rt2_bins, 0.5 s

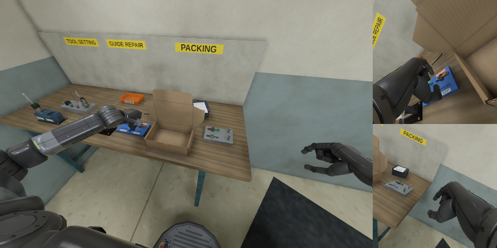R 382 -305 202, 36 34 -87, 91 8 41, 19, tips 15 23 125, 15 70 126, 6 44 74, -10 40 66, -21 39 60. L 507 412 80, 18 16 -97, -98 -3 -19, 18, tips 16 -24 106, 17 -70 108, 6 -43 74, -10 -41 66, -22 -39 60. Base. Head 14 42. Camera 84 21 560, 70 18 -69, 24 -97 -1

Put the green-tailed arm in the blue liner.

0 127 128 128 128 128 128 205 128 128 128 128 128 128 128 128 128 128 128 128 128 128 128 104 48 144 123 103 125 208 128 128 128 128 128 128 128 128 128 128 128 128 128 128 128 128 128 128 128 128
